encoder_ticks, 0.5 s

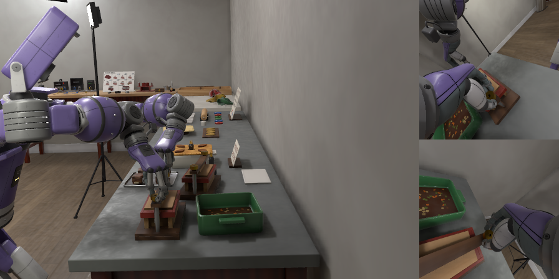R joints 133 50 -108 112 64 -95 110, 529 -253 123, 0 0 -100, 64 -77 0, 23, tips 15 29 124, 24 65 125, 6 68 126, -10 40 58. L joints 110 14 -74 65 111 -83 -61, 530 -47 125, -1 0 -100, 35 94 -1, 23, tips 16 -29 124, 23 -65 126, 6 -67 125, -10 -40 60. Torso joints 432. Base. Camera 678 -1327 490, 0 98 -20, 100 0 -3
3565,2618,824,3319,2777,967,3303,23,15,29,124,24,65,125,6,68,126,-10,40,58,3299,2208,1207,2785,3314,1109,1357,23,16,-29,124,23,-65,126,6,-67,125,-10,-40,60,432,0,0,2048

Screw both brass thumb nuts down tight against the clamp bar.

3573,2811,827,3353,2844,1375,2589,32,15,24,124,24,70,125,6,71,125,-10,40,63,3357,2352,1087,3153,2947,1365,2263,31,15,-24,124,23,-71,125,6,-71,126,-10,-40,63,432,0,0,2048
